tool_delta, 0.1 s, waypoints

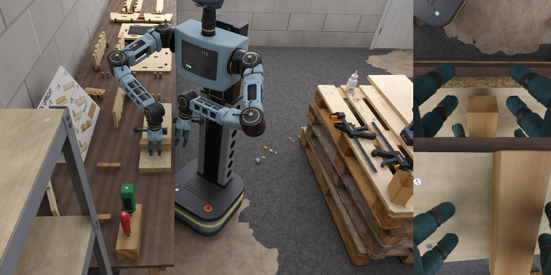R -186 1043 1150, -4 99 11, -9 -11 99, 86, tips 18 -34 131, 19 68 130, -19 69 130, -19 -34 131. L -74 1021 1190, -15 99 -1, 6 0 -100, 52, tips 19 34 131, 19 -34 131, -19 -34 131, -19 34 131. Base. Camera 1105, 3 65 76, 100 -5 0

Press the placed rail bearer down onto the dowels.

R512509499500500500499t500500500i500501499m500501499r500500500 L496500503500500500501t500500500i500501500m500501500r500499500 B499499500
